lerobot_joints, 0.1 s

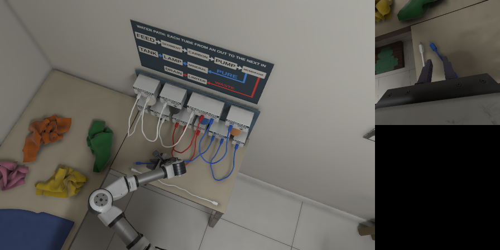R joints -65 105 104 120 116 103 -134, 683 208 58, 13 69 -71, 98 -18 -1, 26. Torso joints 546. Base. Camera 302 -85 1535, 39 10 -91, 24 -97 -1
{"j1.pos": -65.0, "j2.pos": 104.7, "j3.pos": 103.5, "j4.pos": 120.3, "j5.pos": 116.1, "j6.pos": 102.7, "j7.pos": -133.7, "grip.pos": 24, "t1.pos": 546.3, "forward.pos": 0.0, "left.pos": 0.0, "turn_left.pos": 0.0}

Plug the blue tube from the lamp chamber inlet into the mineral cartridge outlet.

{"j1.pos": -64.2, "j2.pos": 105.1, "j3.pos": 105.2, "j4.pos": 119.1, "j5.pos": 115.9, "j6.pos": 101.5, "j7.pos": -134.5, "grip.pos": 24, "t1.pos": 546.4, "forward.pos": -0.1, "left.pos": 0.0, "turn_left.pos": 0.0}
